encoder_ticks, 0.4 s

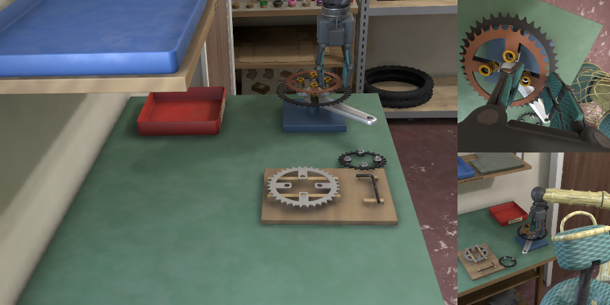R joints 143 65 48 112 -69 -90 -37, 630 -410 112, 0 0 -100, -97 25 0, 46. Torso joints 453. Camera 1052 818 667, -11 -86 -51, -99 16 -6
3675,2793,2595,3320,1267,1020,1626,46,453

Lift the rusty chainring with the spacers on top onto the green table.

3678,2792,2596,3322,1265,1021,1630,39,453
